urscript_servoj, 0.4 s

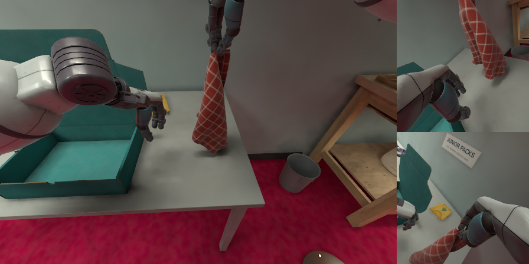R joints 141 53 -79 119 78 -71 44, 696 -104 381, 18 8 -98, 88 44 20, 0, tips 21 52 151, 30 69 154, 6 69 153. L joints 108 52 -65 132 60 -85 55, 628 99 168, 1 0 -100, -94 35 -1, 39, tips 21 -28 153, 30 -88 155, 6 -88 155. Torso joints 335. Base. Head -5 42. Camera 247 -8 491, 74 -7 -67, -9 -100 0
servoj([2.4562, 0.9290, -1.3737, 2.0756, 1.3685, -1.2347, 0.7742]) # right
rq_move(255) # right
set_thumb([0.021, 0.052, 0.151]) # right
set_index([0.030, 0.069, 0.154]) # right
set_middle([0.006, 0.069, 0.153]) # right
servoj([1.8899, 0.9062, -1.1385, 2.3020, 1.0525, -1.4756, 0.9561]) # left
rq_move(171) # left
set_thumb([0.021, -0.028, 0.153]) # left
set_index([0.030, -0.088, 0.155]) # left
set_middle([0.006, -0.088, 0.155]) # left
set_torso([0.335])
set_base([0.000, 0.000, 0.0000])
set_head([-0.0886, 0.7339])

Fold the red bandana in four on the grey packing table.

servoj([2.5498, 0.9459, -1.3663, 2.1968, 1.3051, -1.3765, 1.0378]) # right
set_thumb([0.025, 0.073, 0.142]) # right
set_index([0.029, 0.055, 0.148]) # right
set_middle([0.006, 0.063, 0.151]) # right
servoj([1.8914, 0.9048, -1.1386, 2.3005, 1.0528, -1.4773, 0.9554]) # left
set_index([0.030, -0.087, 0.155]) # left
set_base([0.000, 0.000, -0.0001])
set_head([-0.0904, 0.7322])
